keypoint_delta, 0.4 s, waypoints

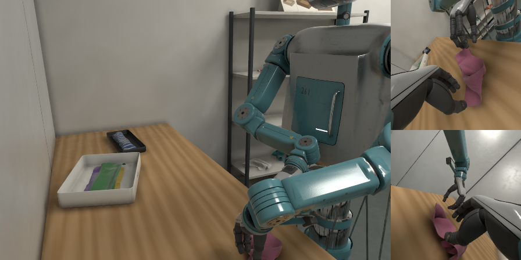R 213 451 717, -32 89 -32, -64 -45 -62, 39, tips 15 20 124, 21 74 125, 4 74 126. L 116 474 582, 0 100 0, 25 0 -97, 32, tips 15 -24 124, 21 -70 125, 4 -70 125. Base. Camera 532, -1 29 96, 100 2 0

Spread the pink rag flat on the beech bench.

R489514493513505512503507506t500500500i500500500m500500500 L501511501502501495499501504t500500500i500500500m500500500 B500500500
